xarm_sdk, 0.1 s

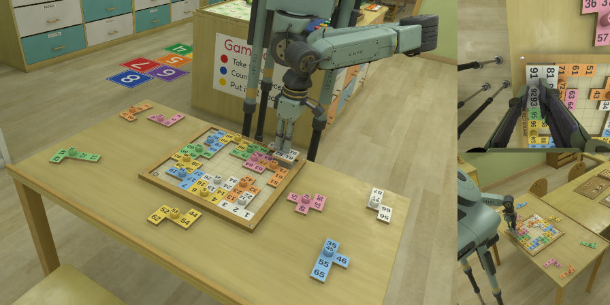R 510 75 64, 0 0 -100, 98 -19 0, 19. Base. Camera 1390 178 603, -79 -24 -56, -34 94 8
arm.set_servo_cartesian([510.3, 74.8, 63.5, -179.8, 0.2, 78.8])
arm.set_gripper_position(132)
base.move(0.0, 0.0, 0.0)

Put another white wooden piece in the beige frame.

arm.set_servo_cartesian([510.3, 74.8, 56.5, -179.8, 0.2, 78.8])
arm.set_gripper_position(79)
base.move(0.0, 0.1, 0.0)
